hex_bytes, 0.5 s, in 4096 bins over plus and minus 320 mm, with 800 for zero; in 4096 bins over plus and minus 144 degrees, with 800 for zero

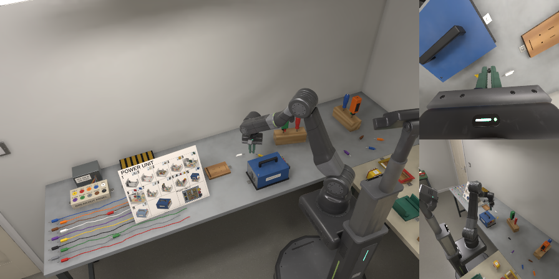R 140 1332 1346, -1 100 0, -99 -1 15, 8. Base. Camera 1470, -5 67 74, 100 8 0

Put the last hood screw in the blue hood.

78352C7B38057FB812FFF800800800
